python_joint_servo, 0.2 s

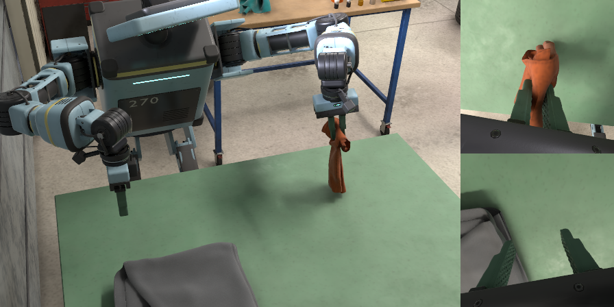R joints 133 33 -89 83 95 -95 -36, 598 -194 164, 9 -1 -100, -99 6 -9, 61. L joints 154 56 -111 91 98 -99 17, 537 407 204, 5 16 -99, -24 -96 -17, 14. Torso joints 350. Base. Camera 1702 -267 1091, -77 24 -59, 30 95 0
right.servo_j([2.316, 0.576, -1.555, 1.446, 1.650, -1.664, -0.633])
right.gripper.move(0.061)
left.servo_j([2.680, 0.980, -1.933, 1.587, 1.717, -1.732, 0.299])
left.gripper.move(0.014)
torso.move(0.350)
base.move(0.000, 0.000, 0.000)

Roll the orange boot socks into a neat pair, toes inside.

left.servo_j([2.680, 0.980, -1.934, 1.585, 1.708, -1.733, 0.295])
left.gripper.move(0.009)
